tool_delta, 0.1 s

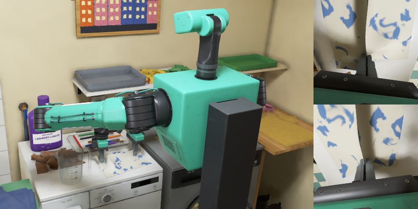R -67 958 1689, 0 100 0, -49 0 87, 3. L -226 958 1609, 0 100 0, 29 0 -96, 3. Base. Camera 991, 2 38 93, 100 -5 0

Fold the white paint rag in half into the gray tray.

R499500474500500500497 L500501474501501499497 B500500500
